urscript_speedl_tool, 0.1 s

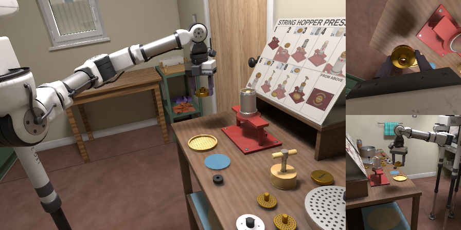R 74 296 867, 0 100 1, 87 1 -49, 59. Base. Camera 467, -6 40 92, 99 15 0

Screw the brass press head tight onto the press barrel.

speedl(in_tool([-0.075, 0.216, -0.121, -0.02, -0.01, -0.50]), a=5)
rq_move(140)
set_base([0.000, 0.000, 0.00])
